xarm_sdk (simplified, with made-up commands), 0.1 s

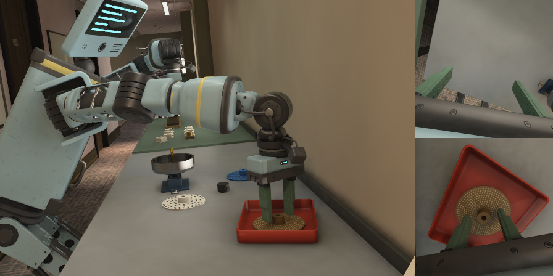R 483 -728 32, -2 -1 -100, -96 -28 2, 48. L 432 15 204, 0 0 -100, 0 -100 0, 110. Base. Camera 165 -1435 333, 25 95 -17, 96 -27 -9
right.set_servo_cartesian([482.8, -728.0, 31.9, 178.6, -0.2, -73.6])
right.set_gripper_position(369)
left.set_servo_cartesian([432.3, 14.8, 203.6, 180.0, 0.1, 0.1])
left.set_gripper_position(850)
base.move(0.0, 0.0, 0.0)

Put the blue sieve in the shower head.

right.set_servo_cartesian([484.9, -716.1, 53.5, 178.6, -0.2, -73.6])
left.set_servo_cartesian([432.2, 14.9, 203.7, 180.0, 0.0, 0.1])
base.move(0.1, -0.1, 0.0)
